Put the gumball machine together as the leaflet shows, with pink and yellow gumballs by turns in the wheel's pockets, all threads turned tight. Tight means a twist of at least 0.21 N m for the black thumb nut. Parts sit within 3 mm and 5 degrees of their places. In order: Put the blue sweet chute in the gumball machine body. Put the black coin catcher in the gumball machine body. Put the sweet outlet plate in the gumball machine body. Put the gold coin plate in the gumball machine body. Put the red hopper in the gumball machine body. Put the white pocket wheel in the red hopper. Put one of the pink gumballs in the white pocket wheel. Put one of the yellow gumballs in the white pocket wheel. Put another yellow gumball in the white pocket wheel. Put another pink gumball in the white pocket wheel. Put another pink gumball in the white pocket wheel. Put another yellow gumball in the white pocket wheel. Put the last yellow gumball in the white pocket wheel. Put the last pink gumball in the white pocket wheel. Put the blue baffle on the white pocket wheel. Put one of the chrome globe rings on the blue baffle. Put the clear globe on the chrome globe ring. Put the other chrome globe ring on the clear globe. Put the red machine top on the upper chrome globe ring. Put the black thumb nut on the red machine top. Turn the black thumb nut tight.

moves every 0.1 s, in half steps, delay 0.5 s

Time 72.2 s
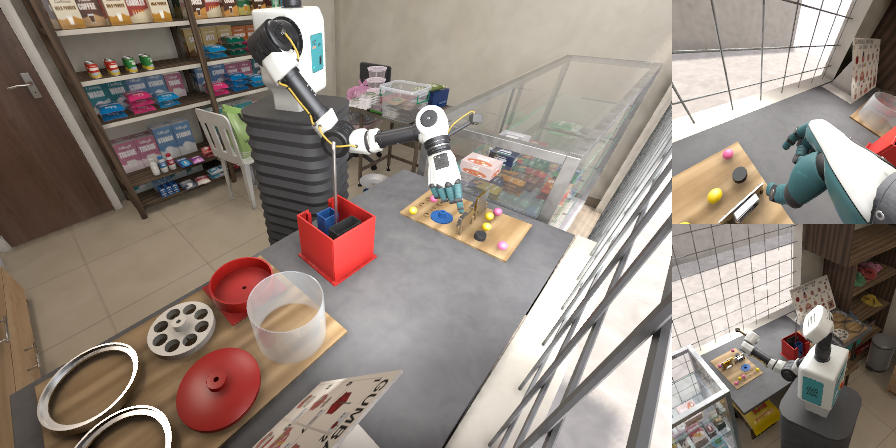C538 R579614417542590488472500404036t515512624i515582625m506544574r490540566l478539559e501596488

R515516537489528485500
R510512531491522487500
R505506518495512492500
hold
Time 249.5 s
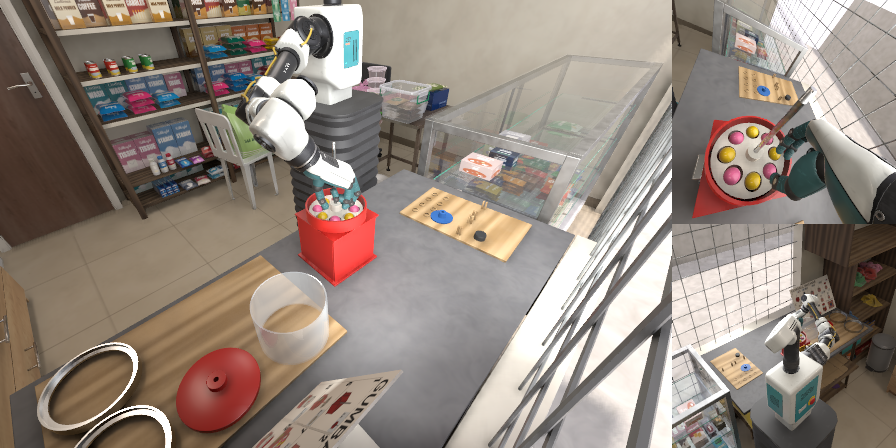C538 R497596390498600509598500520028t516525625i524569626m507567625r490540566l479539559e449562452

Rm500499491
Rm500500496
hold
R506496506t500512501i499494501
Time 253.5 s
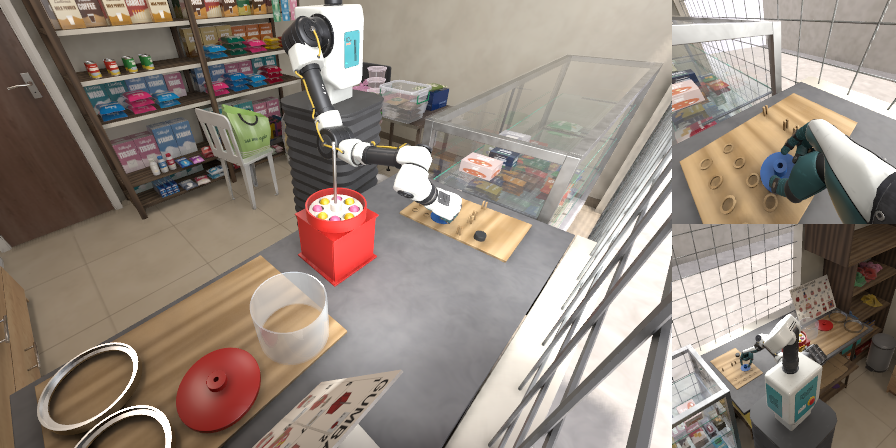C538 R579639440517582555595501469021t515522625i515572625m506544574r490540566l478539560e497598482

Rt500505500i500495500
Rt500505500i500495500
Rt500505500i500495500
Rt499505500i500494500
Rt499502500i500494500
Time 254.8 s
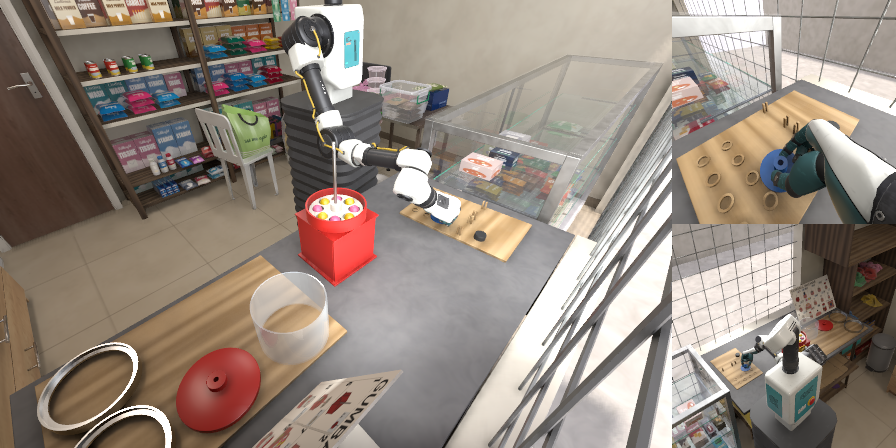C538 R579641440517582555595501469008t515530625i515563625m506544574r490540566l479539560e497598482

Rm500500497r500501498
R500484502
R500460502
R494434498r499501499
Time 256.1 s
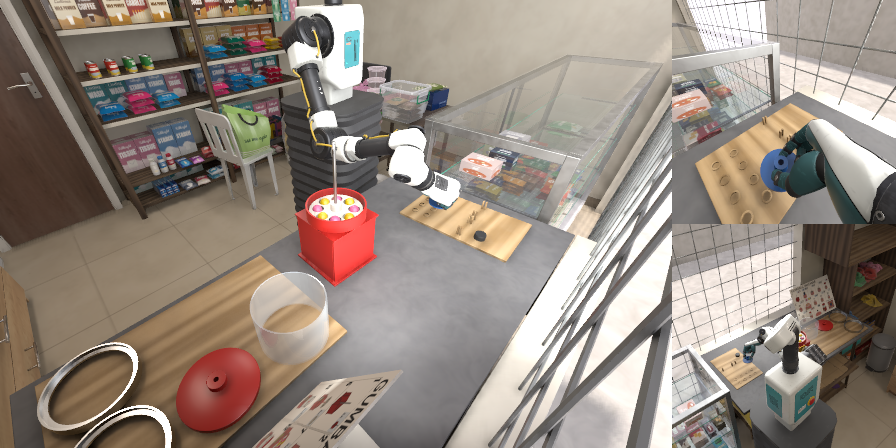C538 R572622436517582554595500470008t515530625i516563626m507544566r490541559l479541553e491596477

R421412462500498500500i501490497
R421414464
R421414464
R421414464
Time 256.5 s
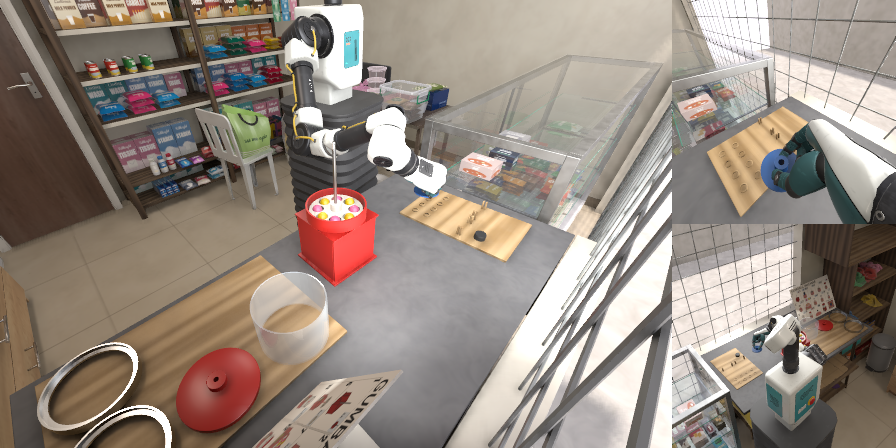C538 R557606427516582555596500472008t515531624i515562625m507545564r490542556l478542551e477589466

R418414466
R418414470500502500500
R418414472500504500500
R416414473500504500500
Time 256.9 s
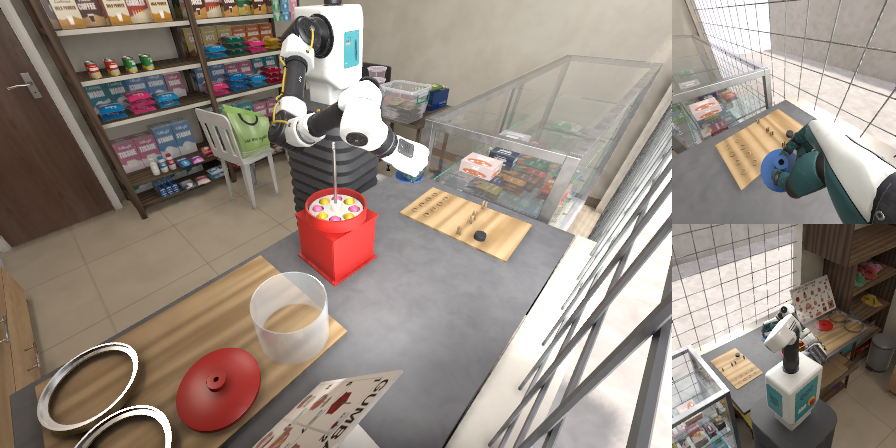C538 R542590419515582555596500474008t516531624i515562625m507545563r490543556l478542551e464577457

R412420471500504500500
R406430471500504502500
R410454473500504500500
R419482478502504500500
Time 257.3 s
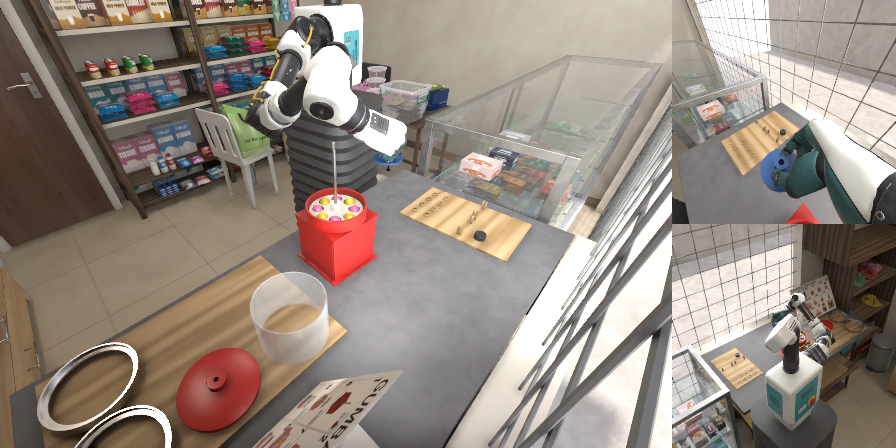C538 R524572410516582555596500473008t516531624i515562625m507545563r490543556l478542551e450560451

R441504485
R470506494
hold
hold
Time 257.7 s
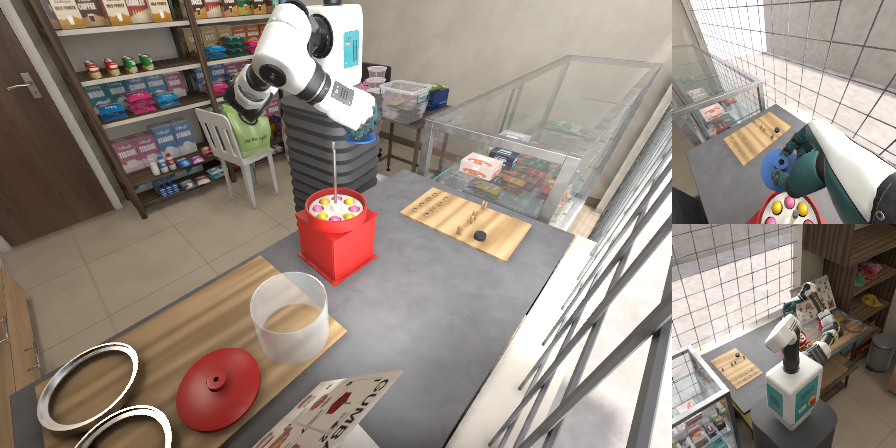C538 R508559405517582554595500470008t516531624i515562625m507545563r490543556l478542551e443551450

hold
R502496504
hold
R502498504
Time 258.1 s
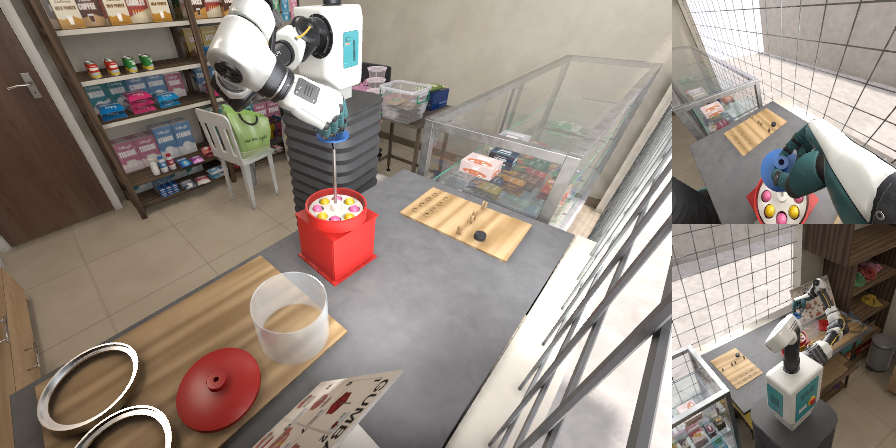C538 R496557401518582555595500468008t516531624i515562625m507545563r490543556l478542551e438546451

R504504502498500500500
R506508502
R506508502498500500500
R504508504
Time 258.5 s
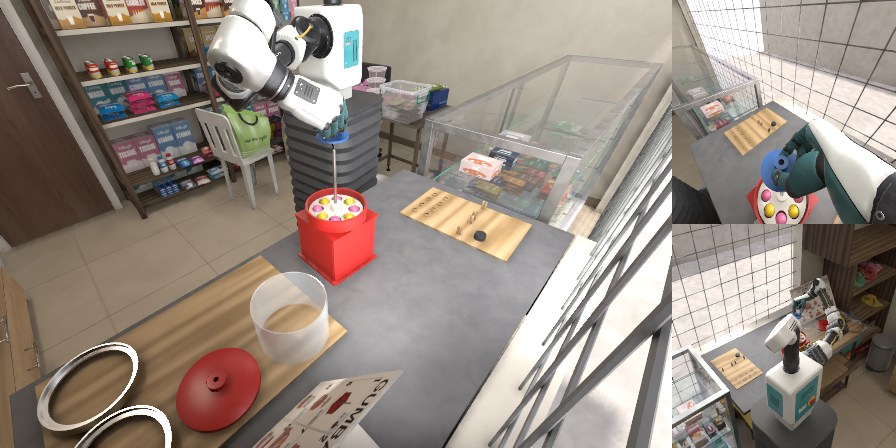C538 R496557401518582555595500468008t516531624i515562625m507545563r490543556l478542551e438546451

R502510504
R500510504
R500496504
Rt500512497i502488496
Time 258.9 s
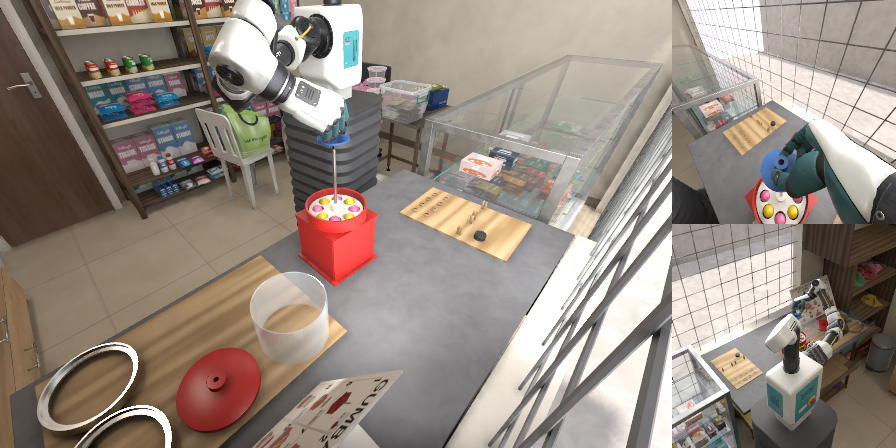C538 R497559400518582554595500468008t516531624i515562625m507545563r490543556l478542551e438546451

hold
hold
hold
hold
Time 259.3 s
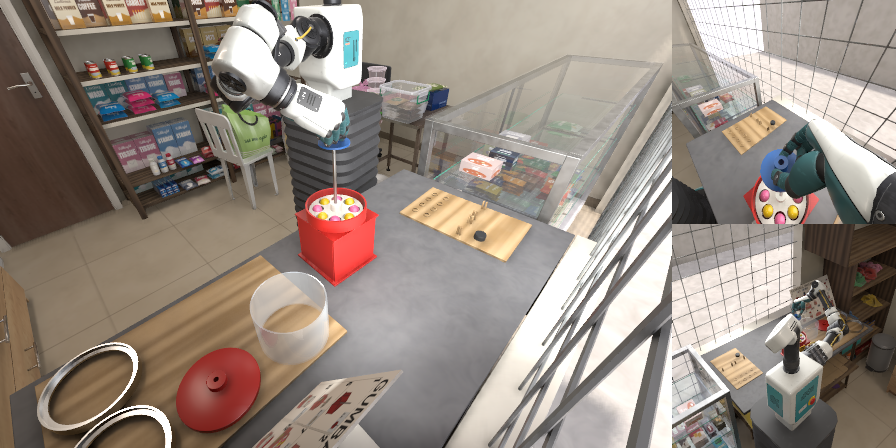C538 R497561401518582554595500469008t516531624i515562625m507545563r490543556l478542551e437547451

hold
R500490504
R500482504
R500478504
R502480504
R502486504
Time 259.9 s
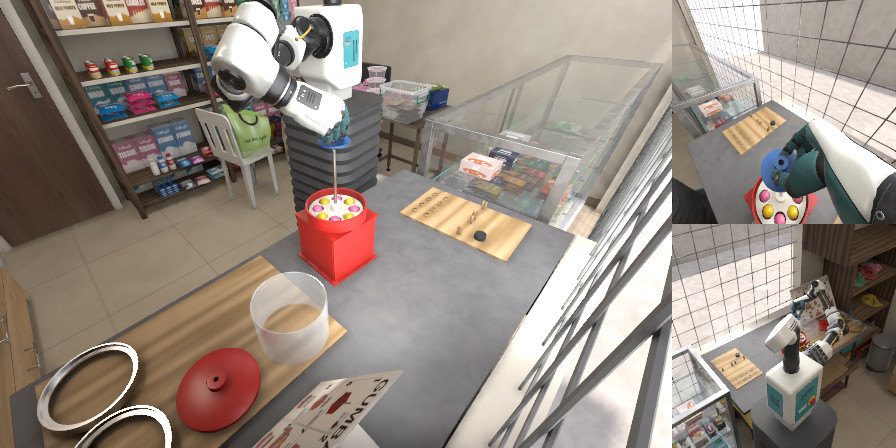C538 R497560401518582554595500468008t515531624i515562625m507545563r490543556l478542551e438547451

hold
hold
hold
hold
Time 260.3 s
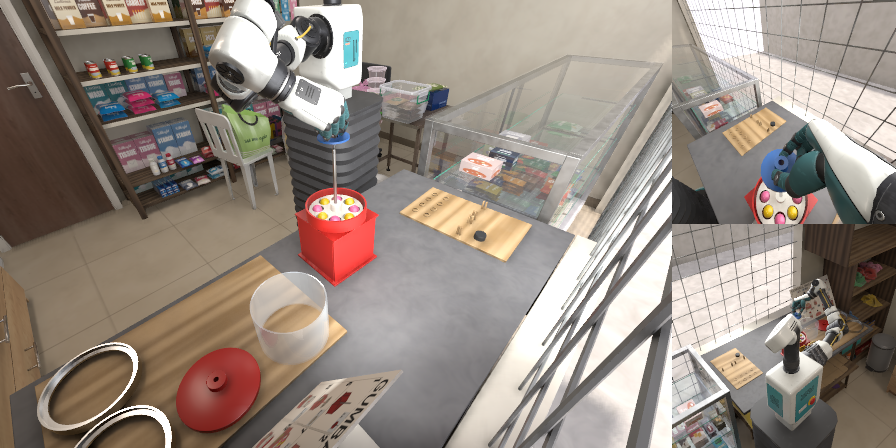C538 R497557400518582554595500468008t515531624i515562625m507545563r490543556l478542551e438546451

hold
hold
R502498504
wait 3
R502500504
R502504504502500502500
R502508504
R502508504502500502500
R500508504
R500508504
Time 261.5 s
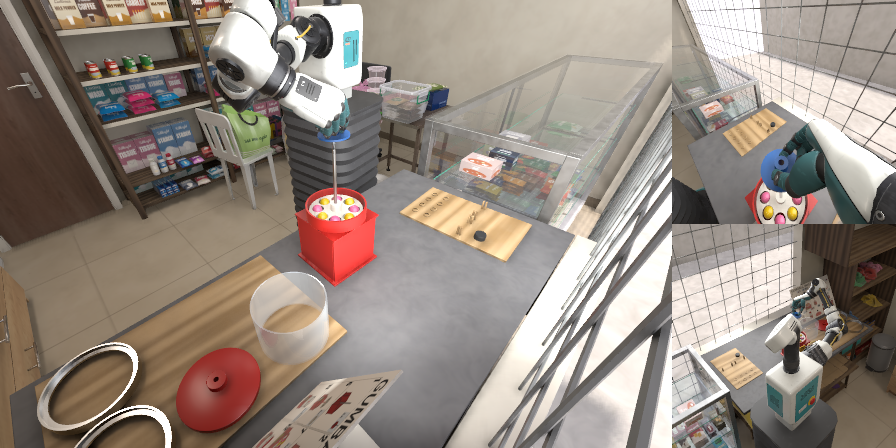C538 R497557400518582554595500468008t515531624i515562625m507545563r490543556l478542551e439546450

R500510504
R500510504
R502510504
R502508504
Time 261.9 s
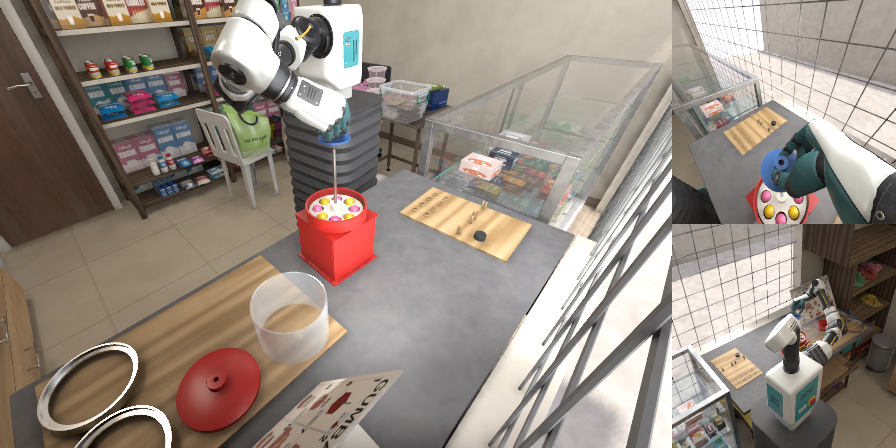C538 R497558401517582555595501468008t515531624i515562625m507545563r490543556l478542551e439547450

hold
R500500504
hold
hold
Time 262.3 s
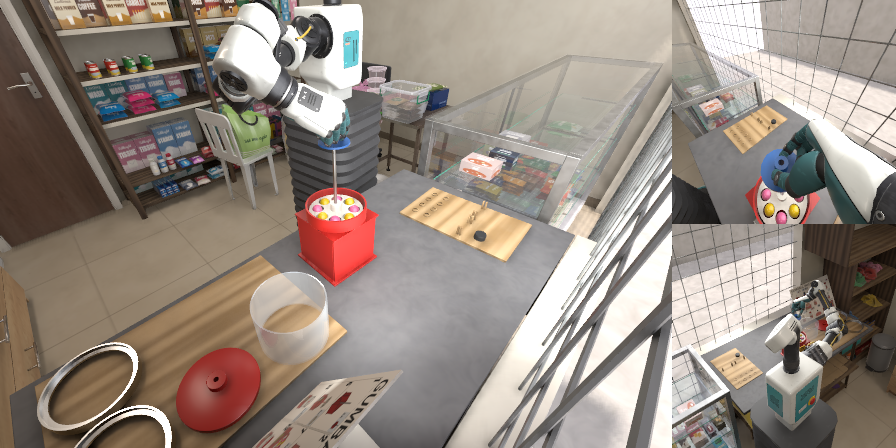C538 R497561401517582555595502468008t515531624i515562625m507545563r490543556l478542551e438547451

R502520504
R502542502
R500562502
R502578502
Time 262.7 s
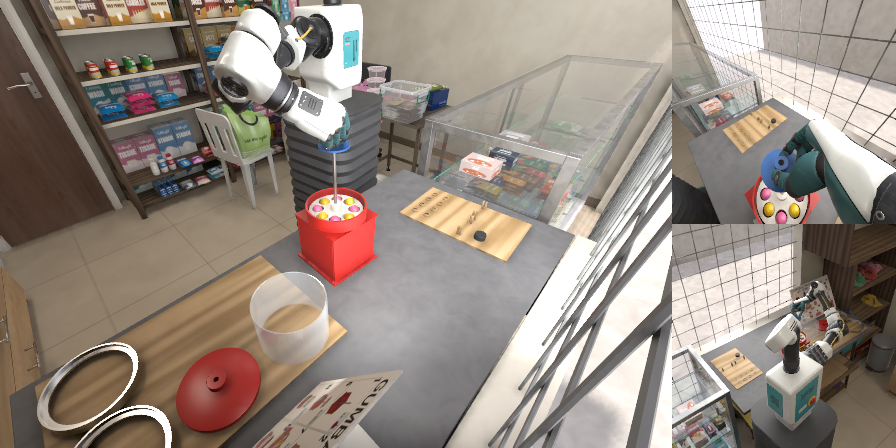C538 R497562401517582555595502469008t515531624i515561625m507545563r490543556l478542551e438548451

R500576502
R502574502
R502574502
R502572502
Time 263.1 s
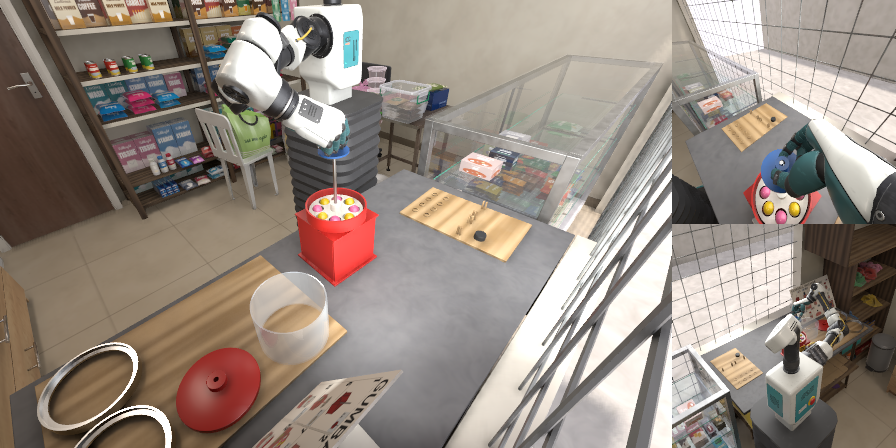C538 R497567401517582555595501469007t516531624i516561625m507545563r490543556l478542551e437548452

R500564502
R502550502t501512497
R502536502
R502524502
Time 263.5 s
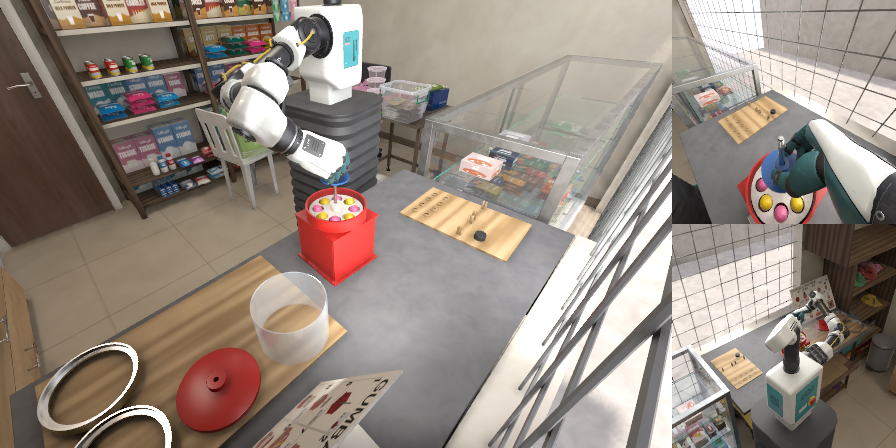C538 R497583401517582555595502469007t516531624i516561625m507545563r490543556l478542551e436552453

R500510502500500502500
hold
hold
Rt500509498i501492498
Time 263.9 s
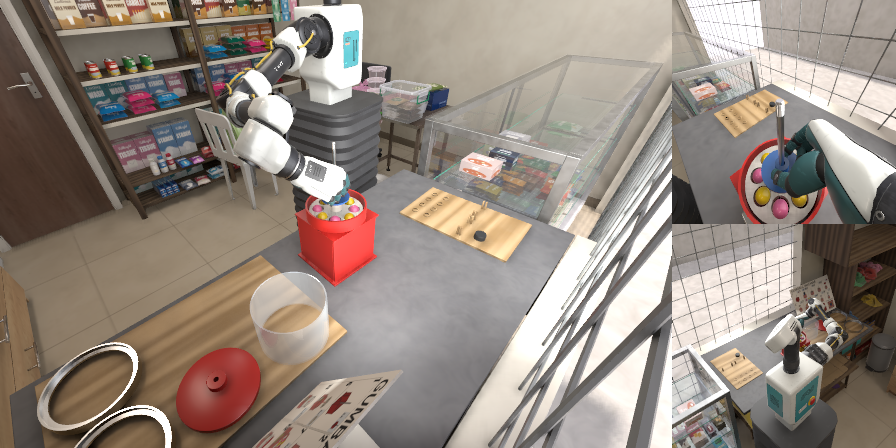C538 R497596401517582555595501469007t516531624i516561625m507545563r490543556l478542551e437558455

Rt500503499i500497499
Rt500499500i500501500
Rt500497500i500503500
Rt500495500i500505500
Rt499494500i500507500m500498503r500499502l500499501
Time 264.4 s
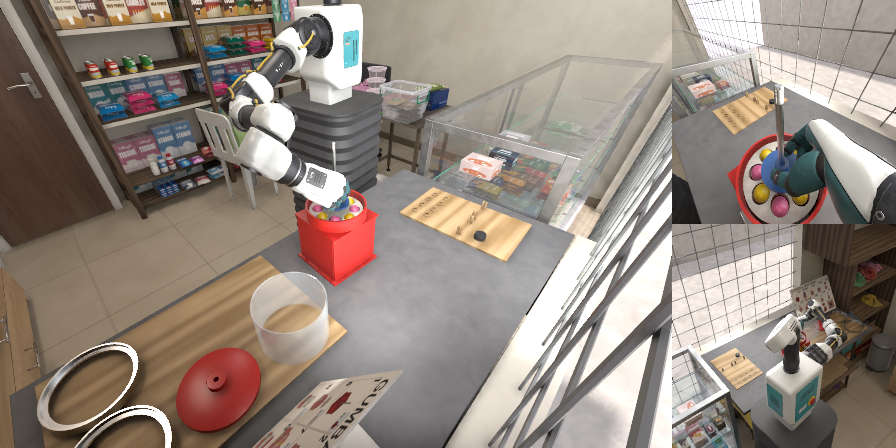C538 R497598401516582555595502468007t517531624i516561625m507545563r490543556l478542551e438560455

Rm500499504r500498506l501498506
Rt499498500m500498508r500500505
Rt499500500m500499507r500499503l500499502
R502498504t499500500m500500506r500500502l500500502
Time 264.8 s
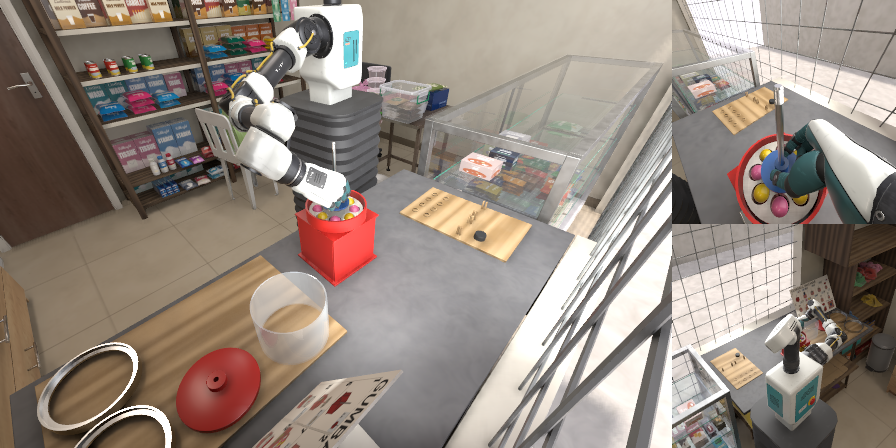C538 R497598400516582555595502469011t517528625i516563625m507545563r490543556l478542551e438560455

Rr500500502
Rr500500502
Ri499500501r500500502l500500502
Rr500500502
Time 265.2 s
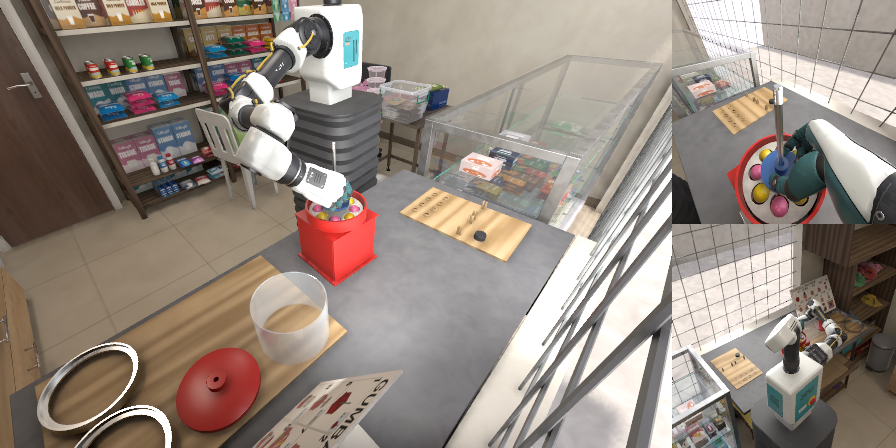C538 R497598400516582555595502469018t516524625i516569625m507543568r490541561l479539556e438560455

R500484504r500500502
R500460504t499500500i499501500r500499501
R500448498492498503500
R501458490481498507500
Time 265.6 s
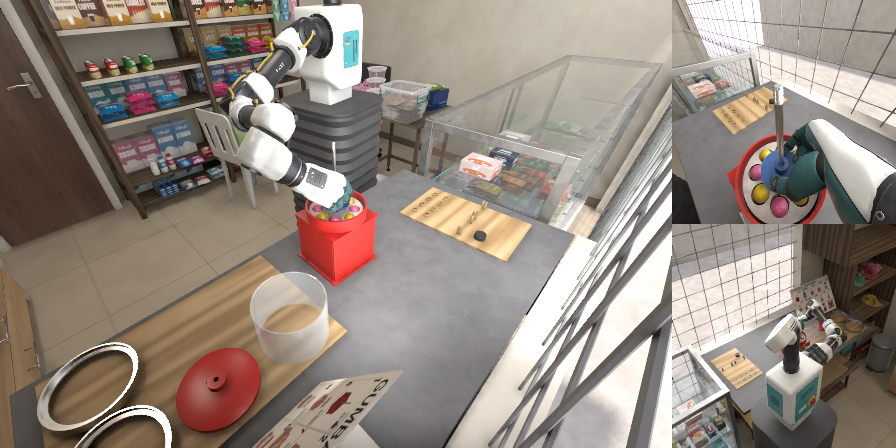C538 R497598400516582555595502469018t516524625i516569625m507543574r490541564l479539558e438560455

R502478478471498508500i501500500
R502494468465500507500
R507500462461500507500
R513502463461500507500
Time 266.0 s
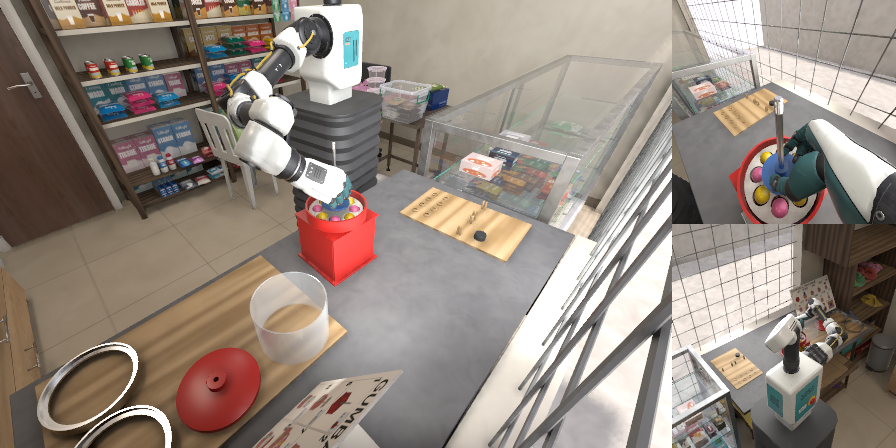C538 R497594400516582555595502469018t515524625i515570626m507543574r490540566l478539559e438558455

R516500469463500505500
R514498475469500506500
R507498485478502504500
R504498494
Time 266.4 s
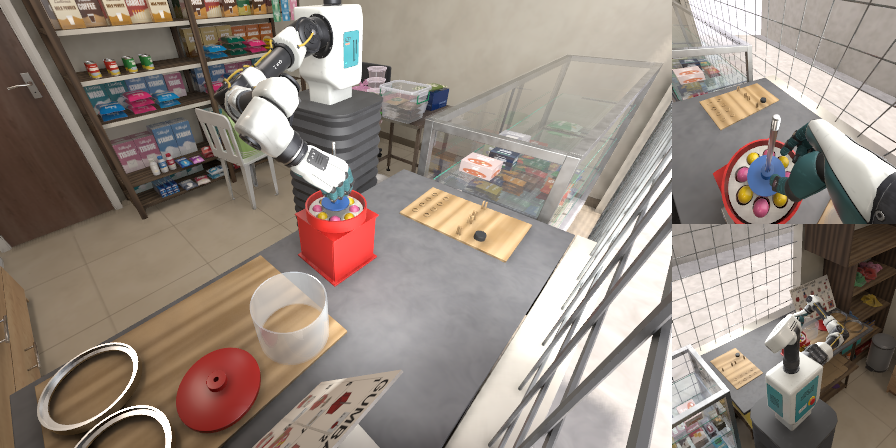C538 R497591394511592538595501469018t515524625i515570626m507543574r490540566l478539559e436555454

hold
hold
hold
Rt500499500i500502500m499500501
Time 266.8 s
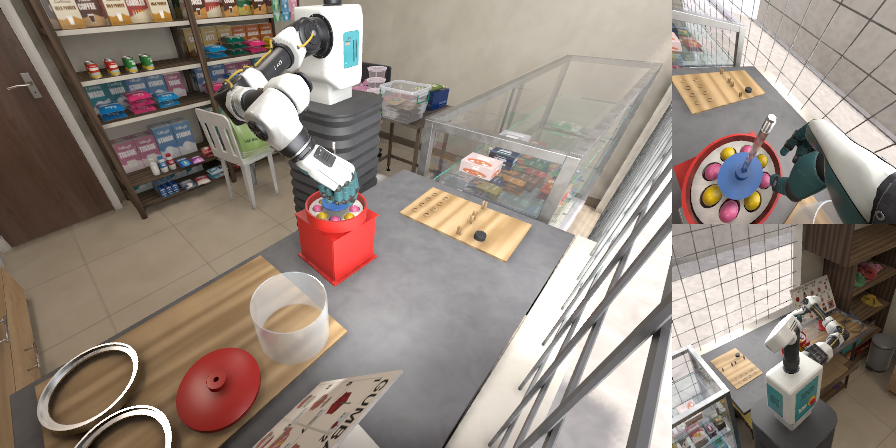C538 R499592387507598516595498469018t515524625i516570626m507543574r490540566l478539559e436556455

Rt500492501i501511502m499501512
Rt500479502i502520502m498513534
Rt500470499i505527499m498542547
Rt500473497i506523497m500554537
Ri506515497m502548516
Rm502527502
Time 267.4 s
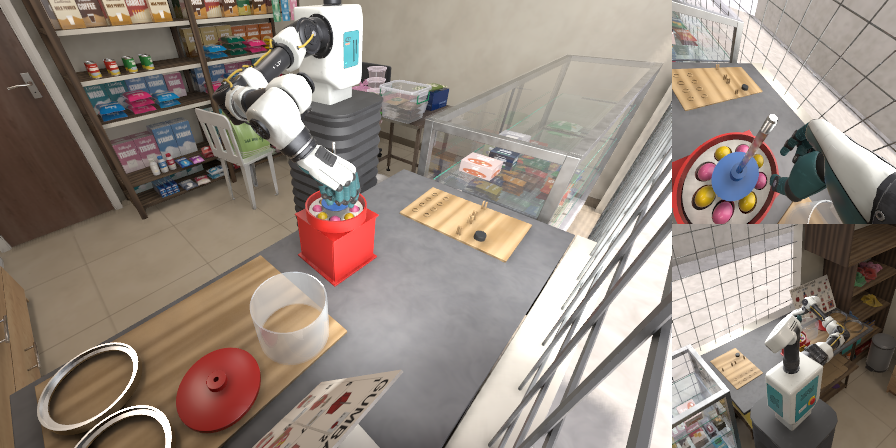C538 R500592386507599513595497469018t515523625i516570626m506543574r490540566l478539559e435556455

hold
hold
hold
B499498501
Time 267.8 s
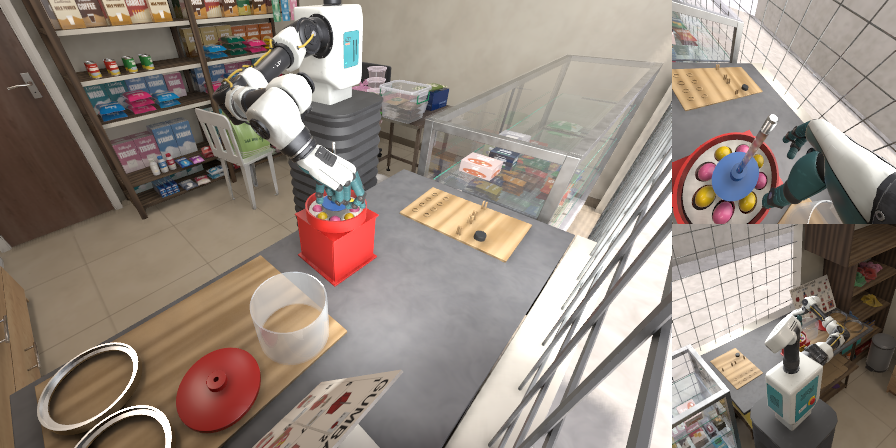C538 R500592386507599514595497469079t515495625i520599626m504580623r490540566l478539559e435556455

B497496501
B496493502
B495491503
B494489504
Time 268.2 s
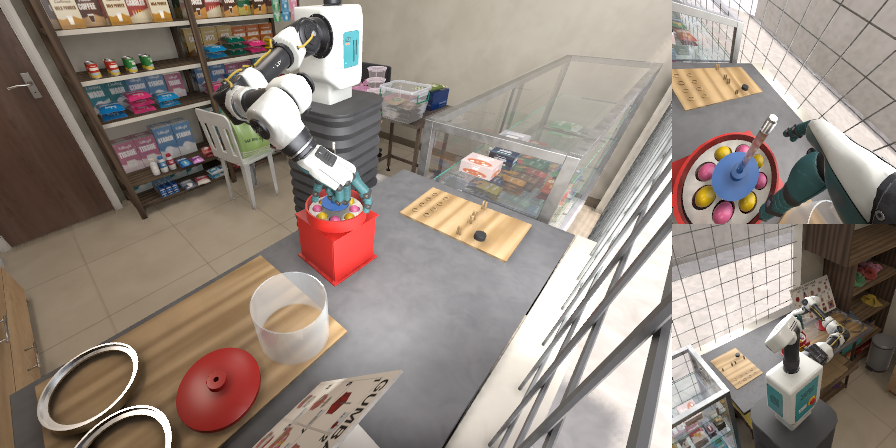C538 R500592386507599514595497469096t515488623i524605624m506606625r490540566l478539559e435556455

B492487504
B491485504
B490482505
B489480506
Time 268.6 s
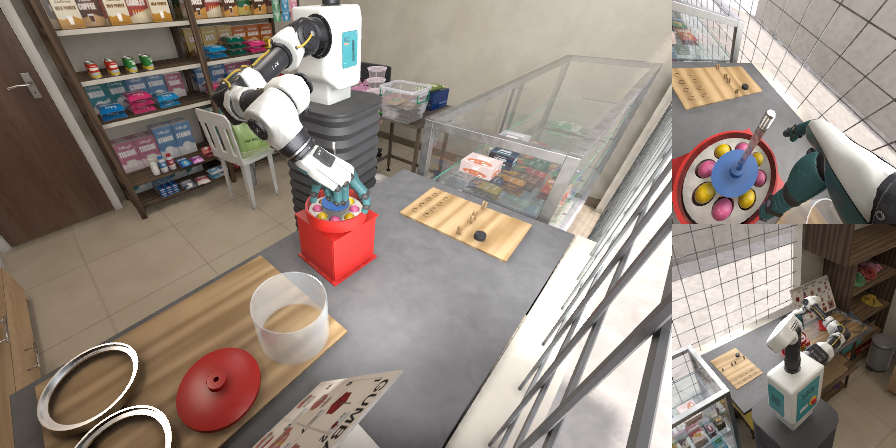C538 R498592386507599514595497469096t515488623i524605624m506606625r490540566l478539559e434556454

B487478507
B486477507
B485475508
B484473508
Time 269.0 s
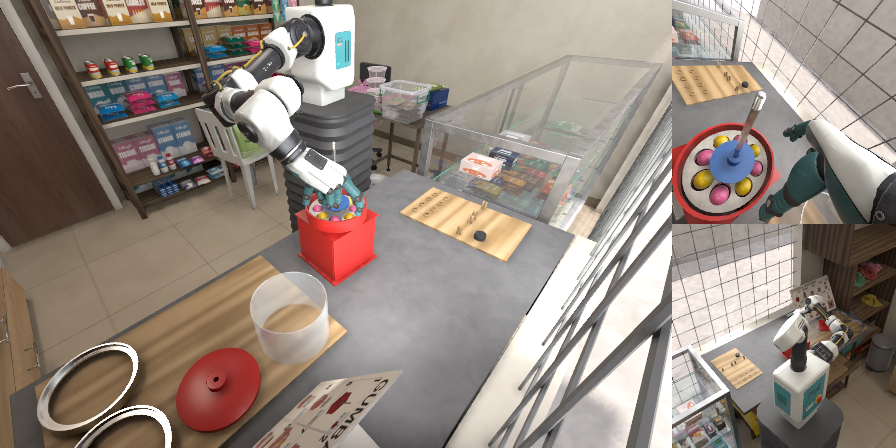C538 R494592383507599514595497470096t515488623i524605624m506606625r490540566l478539559e429556451

B484472509
B483471509
B482469510
B481467510
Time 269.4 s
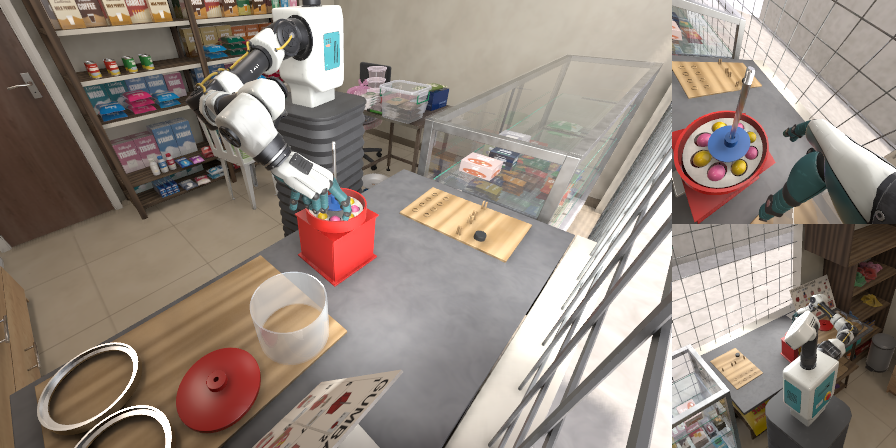C538 R487592379507599514596497472096t515488623i524605624m506606625r490540566l478539559e422556446

B480466510
B480465510
B479463511
B479463512
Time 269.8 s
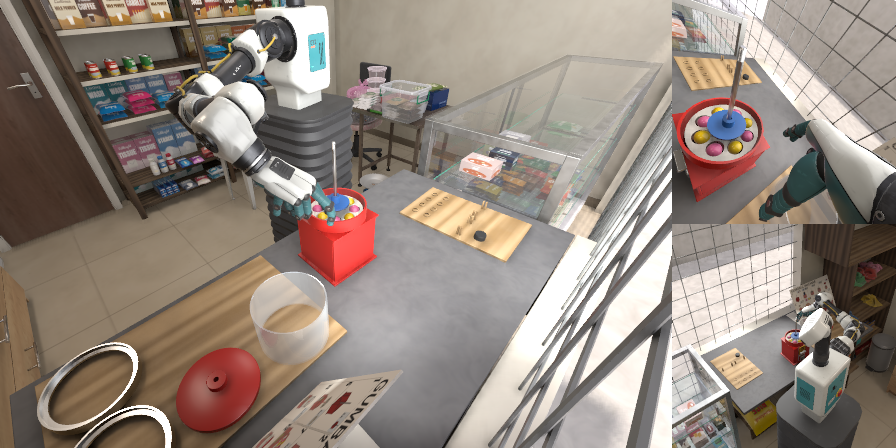C538 R479592374506599514597497475096t515488623i524605624m506606625r490540566l478539559e412556440

B478463512
B478462512
B478462512
B478462512
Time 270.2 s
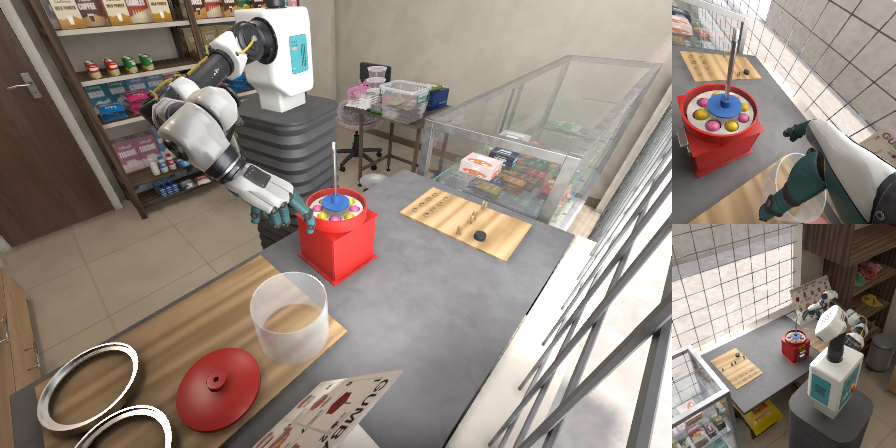C538 R469592368506599514597497478096t515488623i524605624m506606625r490540566l478539559e400556431

B478461512
B478461512
B478461512
B477462512
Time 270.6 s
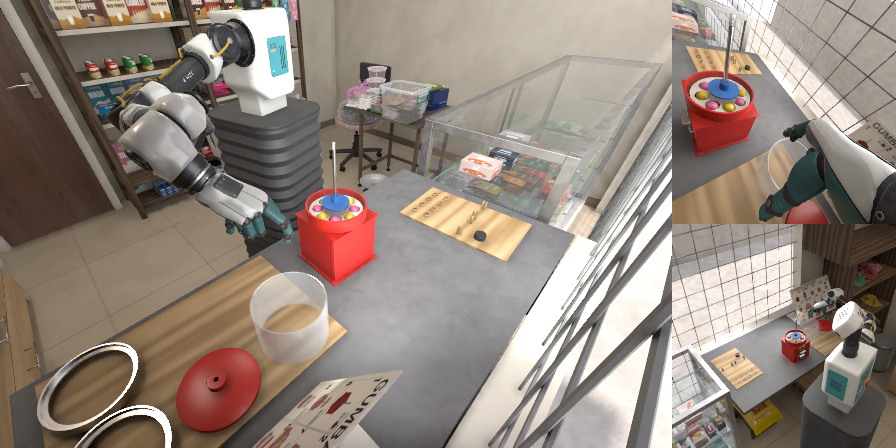C538 R459592361505599514598497481096t515488623i524605624m506606625r490540566l478539559e388556422

B478462511
B478462511
B479463511
B479464512
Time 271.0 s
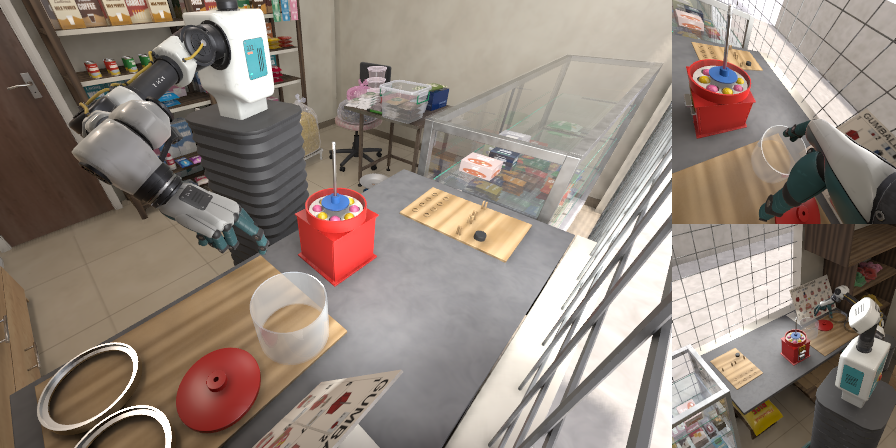C538 R448592352505599515599497485096t515488623i524605624m506606625r490540566l478539559e375556411

B480465511
B480466511
B481468510
B482469509
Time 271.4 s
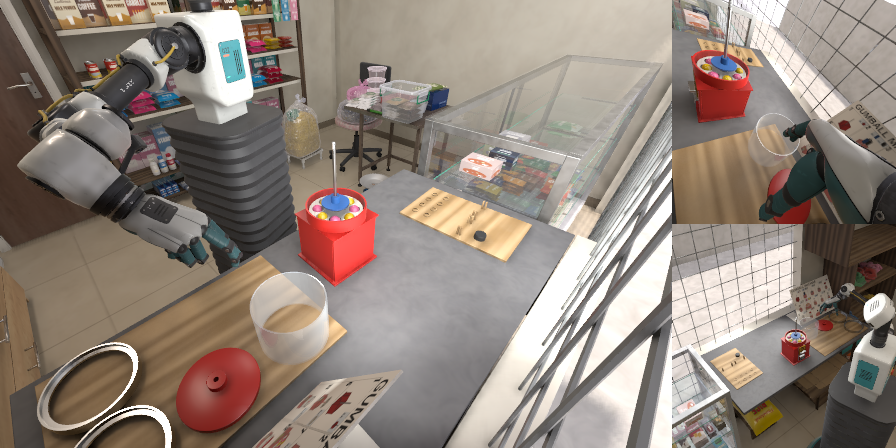C538 R438592344504599515599497488096t515488623i524605624m506606625r490540566l478539559e363556400

B482469509
B483471509
B484473509
B485475508
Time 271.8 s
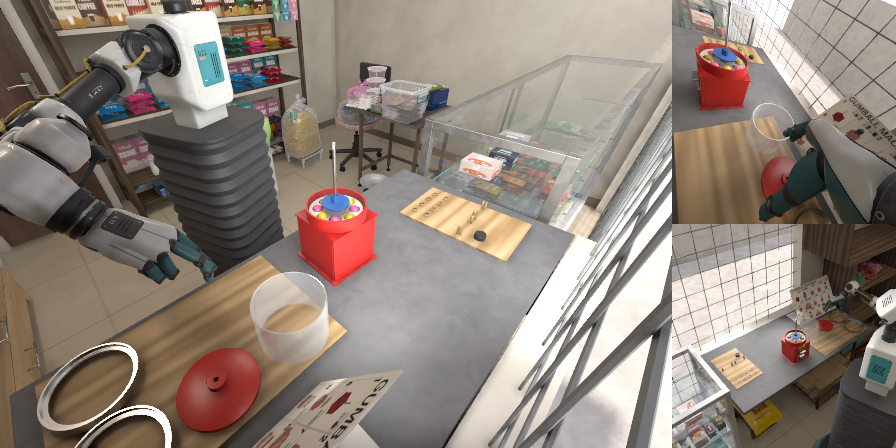C538 R429592337504599515600497491096t515488623i524605624m506606625r490540566l478539559e352556390

B486476507
B488478507
B489480506
B489482505
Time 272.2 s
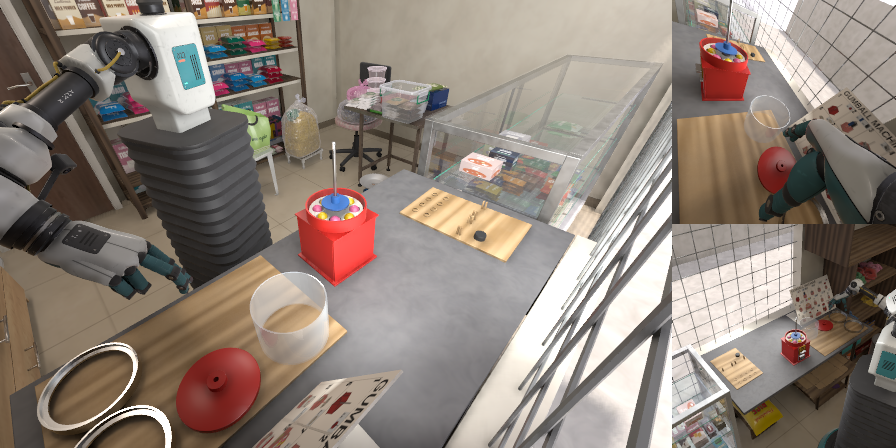C538 R421592330504599515600497494096t515488623i524605624m506606625r490540566l478539559e343556381

B490484505
B492486505
B494488504
B495491503
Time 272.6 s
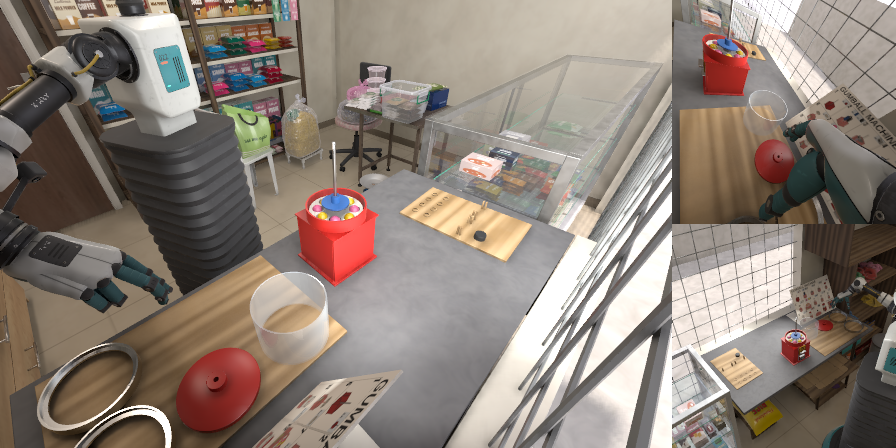C538 R416592324503599515600497496096t515488623i524605624m506606625r490540566l478539559e336556373

B496493502
B497495501
hold
hold
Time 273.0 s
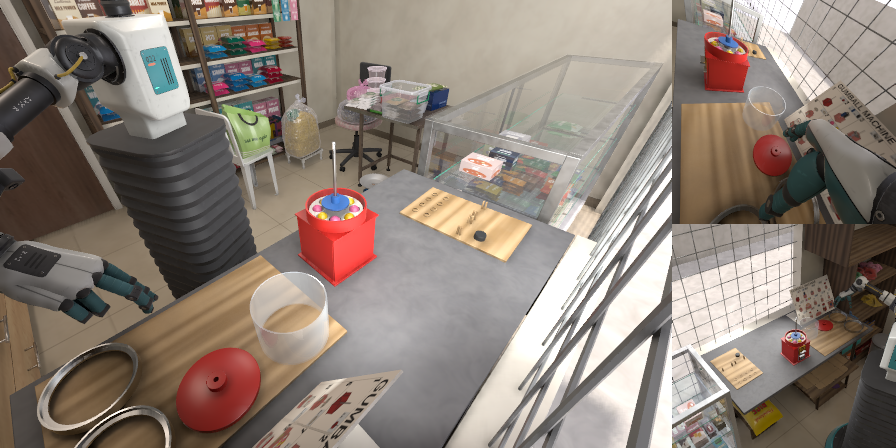C538 R412592321503599515600497498096t515488623i524605624m506606625r490540566l478539559e331556368

hold
hold
hold
hold
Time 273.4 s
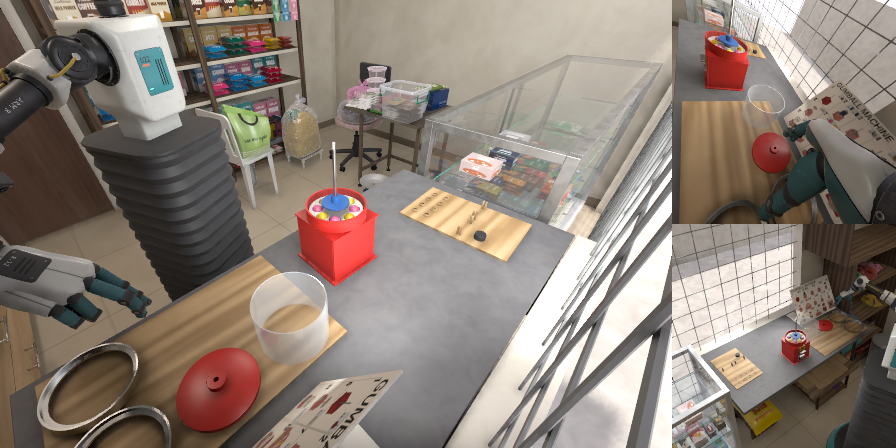C538 R410592319503599515600497498096t515488623i524605624m506606625r490540566l478539559e329556365

R496520504495496508500t500516502i500488501m500488500
R492544503493490515500
R490568503490486523500t500514501i500488500m500489500
R488578503488484527500t500509500i500490500m500488500
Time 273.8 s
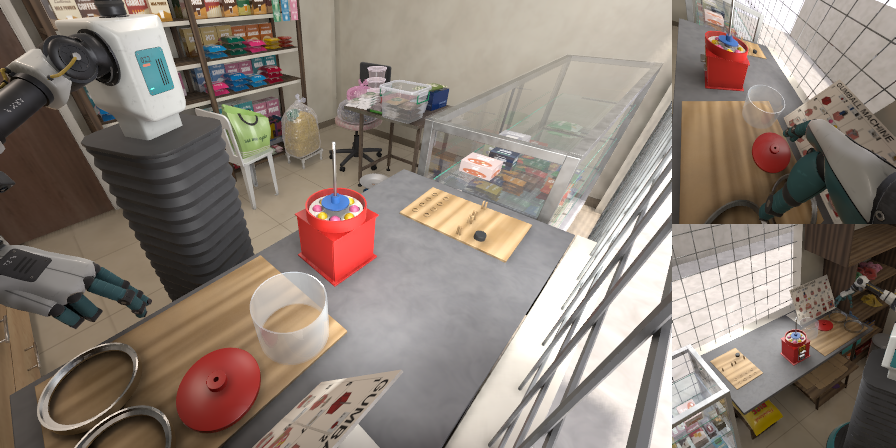C538 R411592319503599515600497498096t515488623i524605624m506606625r490540566l478539559e329556366

R488584503486482529500t500509500i500489500m500488500
R486582503486482531500t500511500i500489500m500488500
R486580505486482531500t500509500i500489500m500488500
R485578507488484529500t500508500i500488500m500488500
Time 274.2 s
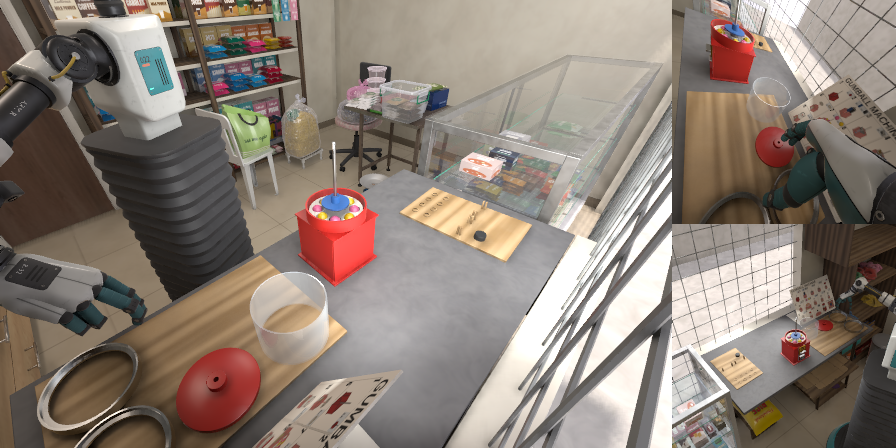C538 R409598319496599512600504502078t515502625i524594626m506596625r490540566l478539559e331559366

R488566505488486525500t500509500i500487500m500488500
R492550503490490519500t500510500i500494500m500489500
R496526504493494511500t500510500i500494500m500494500
Rm500496500
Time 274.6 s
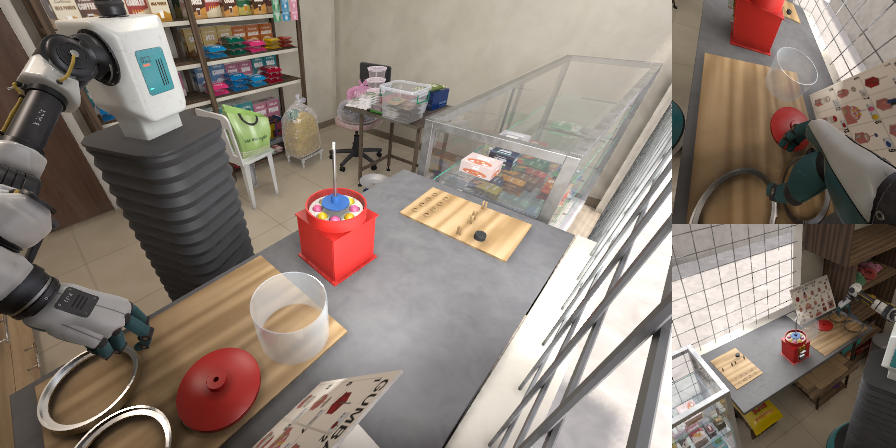C538 R405617318473596501595527514049t515515625i524579626m506580626r490540566l478539559e344573372

Rt500504499i500496499m500497499
R498496504t500501499i500499499m500499499
hold
R498506502m500501500
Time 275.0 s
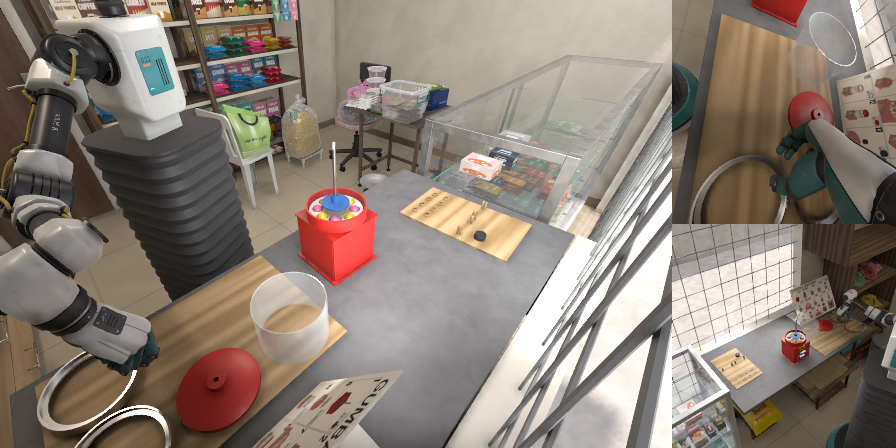C538 R403627318461592493590540518028t515524625i524568626m506567626r490540566l478539559e351579376

R498526502
R498540504
R498540504
R498536504
